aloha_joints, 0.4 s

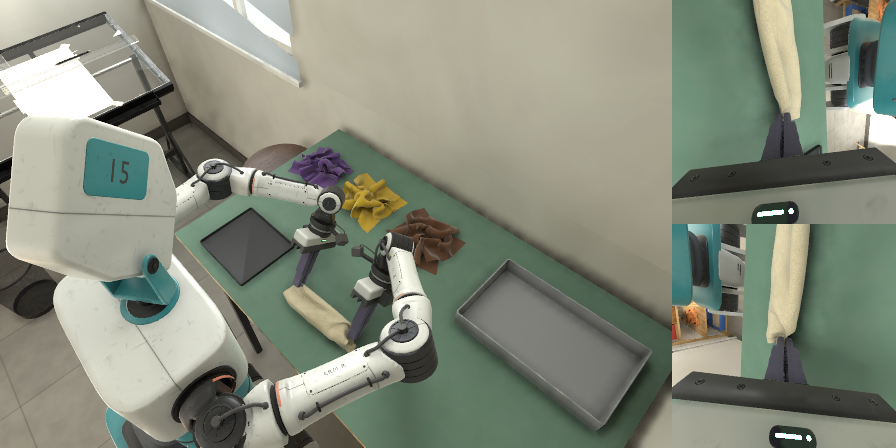R joints 97 25 -115 77 -53 94 -45, 391 -153 32, -57 0 -82, 82 1 -57, 3. L joints 85 15 -96 71 116 -101 -33, 390 65 31, -56 0 -83, -83 0 56, 3. Torso joints 272. Base. Camera 82 -532 1025, 40 52 -76, 74 -67 -7
[1.485, 0.258, -1.669, 1.234, 2.027, -1.765, -0.570, 0.02, 1.690, 0.432, -2.002, 1.352, -0.928, 1.643, -0.781, 0.02, 0.272, 0.000, 0.000, 0.000]

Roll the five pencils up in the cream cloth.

[1.468, 0.216, -1.669, 1.119, 2.011, -1.790, -0.641, 0.00, 1.659, 0.384, -2.000, 1.238, -0.934, 1.675, -0.833, 0.00, 0.272, 0.000, 0.000, 0.000]
